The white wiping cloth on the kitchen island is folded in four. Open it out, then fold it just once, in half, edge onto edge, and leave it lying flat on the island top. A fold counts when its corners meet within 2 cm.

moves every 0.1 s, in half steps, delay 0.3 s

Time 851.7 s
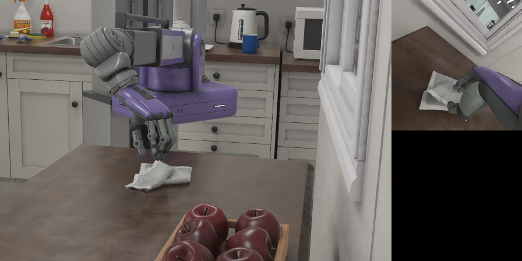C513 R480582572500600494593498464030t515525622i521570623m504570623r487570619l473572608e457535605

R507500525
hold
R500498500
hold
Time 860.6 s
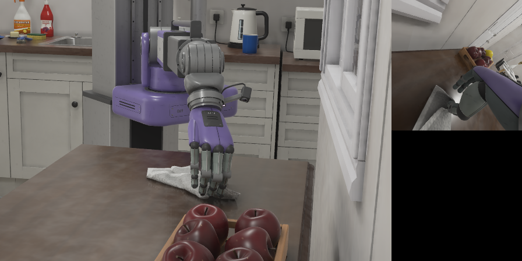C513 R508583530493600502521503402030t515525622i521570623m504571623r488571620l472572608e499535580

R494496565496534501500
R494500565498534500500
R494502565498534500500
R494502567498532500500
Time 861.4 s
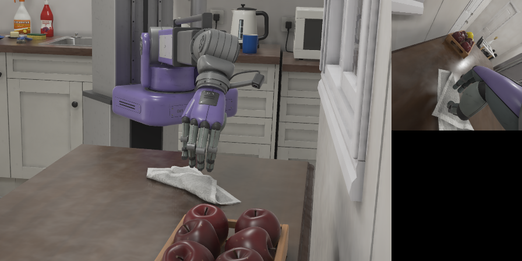C513 R506581556493600501476499403030t515525622i521570623m504570623r488571620l472572608e507534606

hold
hold
R509498496505514497500t500503500i500497500m500497500r500497500
R520498489509528494500t500504499m500499500l500497500
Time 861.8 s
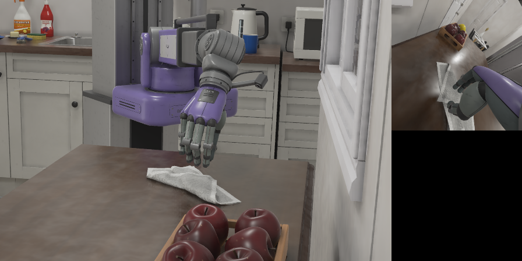C513 R505582559493600500470498405030t515525622i521570623m504571623r488571620l472572608e508534611

R528496486511534494500t501514496i500492499m500497499
R528496488511536494500t500501500i500499500m500498500l500501500
R528496488511536494500t501505499i500496499m500498500l500499500
R528498488511534494500t499494502i500503500l500499500
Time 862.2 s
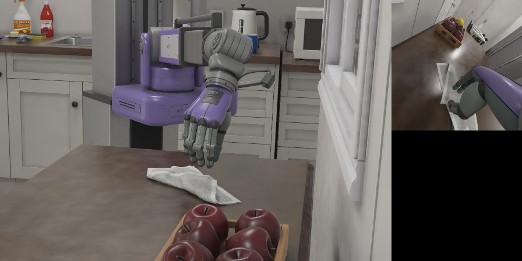C513 R509582557497600506456504411021t515531621i521566623m504569622r488568620l472570608e514533605

R526500486511534494500l500499500
R524502487510536492500
R522508489510534492500
R517516492509532494500t500499500
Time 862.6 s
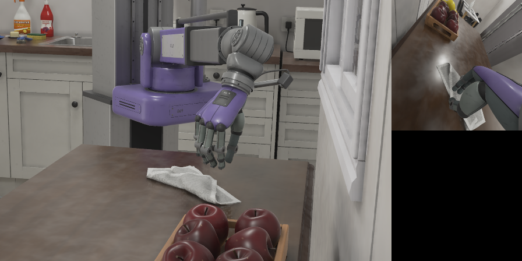C513 R515582555504599514435513425022t515530621i521566622m504567622r488568620l472569608e521531595

R507524494507522496500
R499528496503510497500
R494524499
R491518498
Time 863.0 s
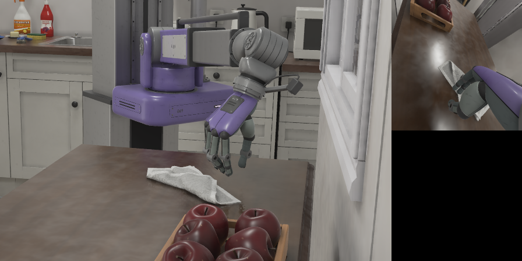C513 R519586553512598518421521443024t515528622i521567623m504567622r488568620l472570608e526532587

R477508489
R460502478
R449498472
R447496473
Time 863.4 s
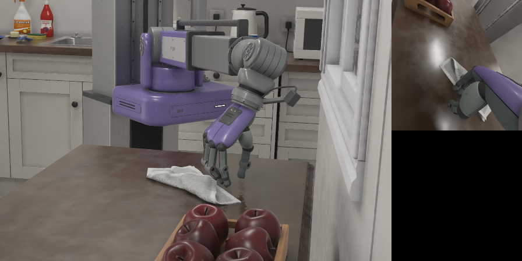C513 R517589552513597518421521443024t515528622i521567623m504567622r488568620l472570608e524536585

R449496474
R449498472
R449498472
R449498472
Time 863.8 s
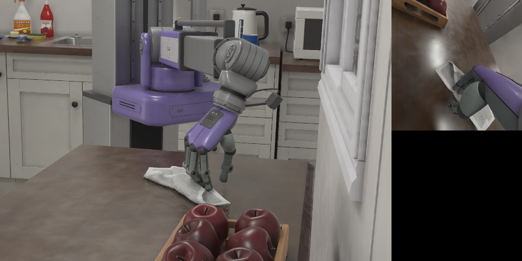C513 R507589546513597519421521443024t515528622i521567623m504567622r488568620l472570608e515536580

R449498472
R449498472
R451498474
R451498474498500502500
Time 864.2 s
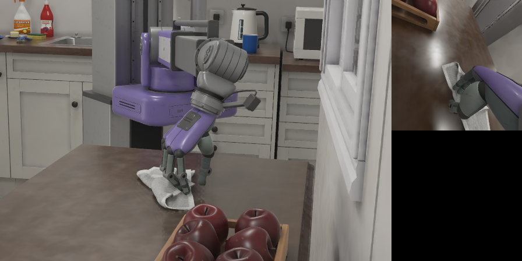C513 R495589539513597519421521443024t515528622i521567623m504567622r488568620l472570608e506536574

R451498474495500507500
R451500474490500512500
R452502476487500517500
R456496477485500518500
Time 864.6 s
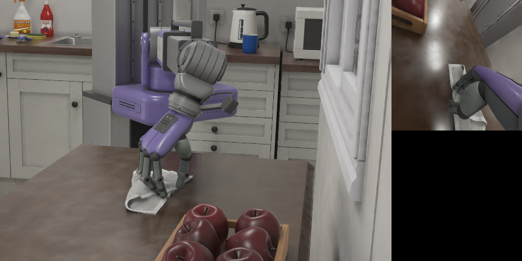C513 R486589533511598518420519443024t515528622i521567623m504566622r488568620l472570608e498536569

R470470484490500512500
R486448493t501504499r500497500
R496456499t501510498i500497500m500498500r500496500l500496500
Rt500499500i500501500m500501500r500501500l500501500
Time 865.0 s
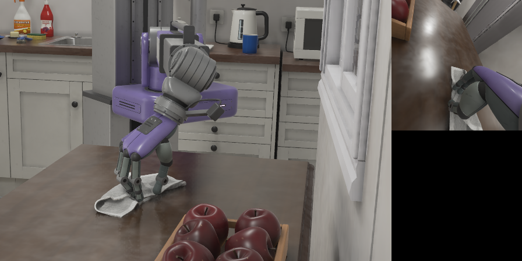C513 R477588528501600510419506442024t515528622i521567623m504566622r488568620l472570608e495537568

Rt500496501i500500501l500501500
R501498504
hold
hold
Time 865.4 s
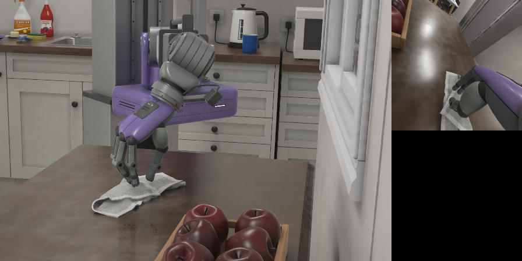C513 R477583528500600510419506442023t515529621i521567623m504567622r488567620l472570608e495533567

R504498528500486500500t500498500i500501499m500501500r500501500l500501500
R508498556500472500500t500497500i500503499m500503500r500503500l500503500
R509496572502466498500
R509496572502466498500
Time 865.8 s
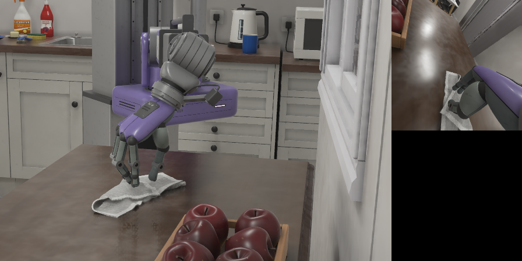C513 R477583530500600510421506439025t515528622i521567623m504568622r488568620l472570608e495533570

R511498569502466498500
R511498569502466498500
R509498568503464497500
R509498568503466497500
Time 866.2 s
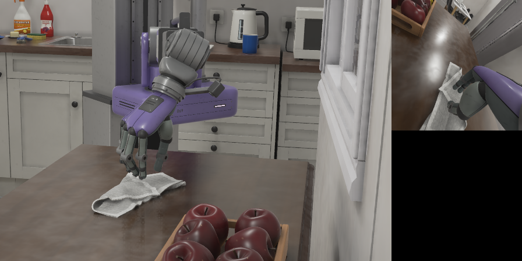C513 R479582544498599510438507422030t515525622i521570623m504570622r488571620l472573608e493533588

R509502570502466498500
R509506568502468498500
R508520554502478500500
R506534538502488500500
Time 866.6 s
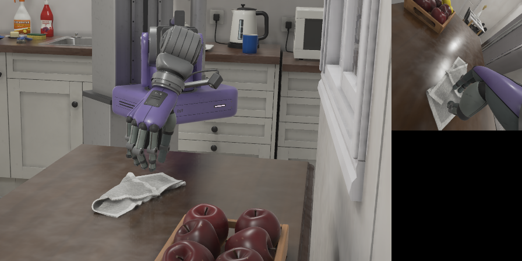C513 R482583560497599511462509408030t515525622i521570623m504570622r488571620l472573608e489533604

R504534520
R500524508
R500512502
R500508502
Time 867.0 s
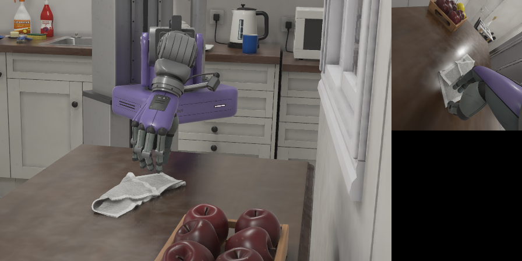C513 R483588566496599512470510405030t515525622i521570623m504570622r488571620l472573608e488537613

R502504508
R502500518
R507500533
R510502547i500500499
